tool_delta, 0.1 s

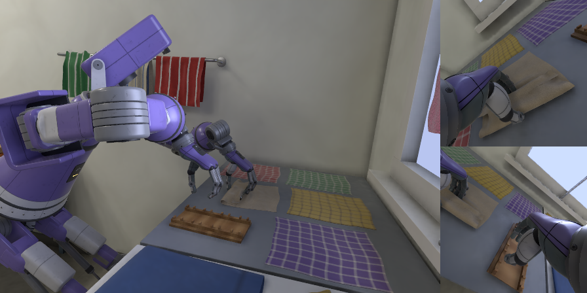R -30 298 771, 0 100 0, 96 0 -27, 40, tips 15 19 125, 21 74 125, 4 75 125, -12 75 122. L 92 359 965, -3 100 1, -96 -3 28, 51, tips 15 -10 124, 21 -76 125, 4 -76 125, -12 -75 121. Base. Camera 1157, 1 21 98, 100 -6 0

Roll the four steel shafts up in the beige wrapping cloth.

R500500500500500500501t500499500 L499498500498500500484t501486499i500506499m500505499r500501500 B500500500
